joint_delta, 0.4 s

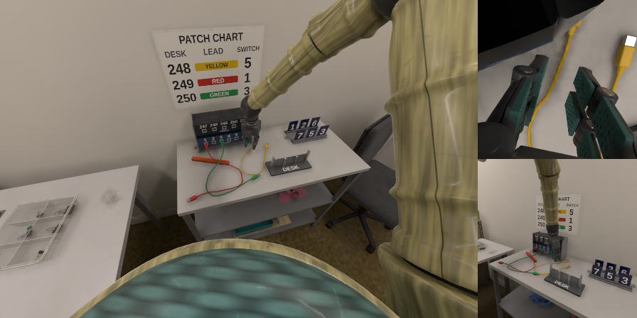R joints 131 1 28 100 -49 -36 75, 763 4 51, 16 -5 -99, -30 -95 0, 32. Torso joints 561. Camera 129 7 609, 68 6 -73, 10 -100 0

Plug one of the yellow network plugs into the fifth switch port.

R496497498499499504502490
